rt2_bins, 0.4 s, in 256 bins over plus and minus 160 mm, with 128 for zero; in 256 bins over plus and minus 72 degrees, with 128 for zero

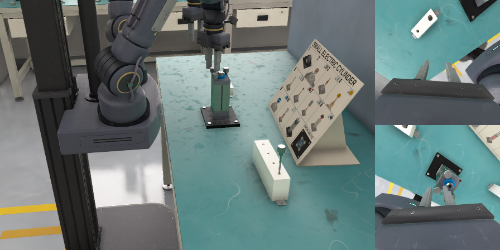R 366 26 191, 0 0 -100, 59 -81 1, 27. L 340 273 224, 0 0 -100, -71 -71 0, 43. Base. Camera 136 -1270 680, 9 87 -48, 99 -11 -1

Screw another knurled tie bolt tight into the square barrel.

0 128 128 128 128 128 134 233 128 128 128 128 128 128 155 128 128 128
